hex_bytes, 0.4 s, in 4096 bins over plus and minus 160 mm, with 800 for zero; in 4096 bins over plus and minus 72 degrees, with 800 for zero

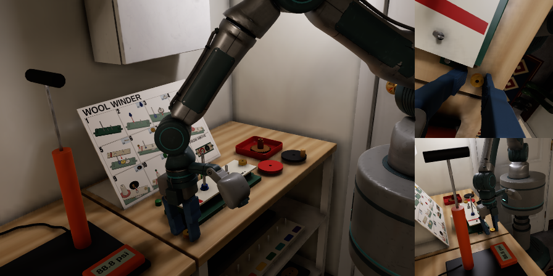R -63 504 665, 10 99 -7, 82 -12 -56, 34. Base. Camera 517, -2 37 93, 100 6 0

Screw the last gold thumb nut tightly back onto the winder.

7FD7F87FD800800800E08800800800
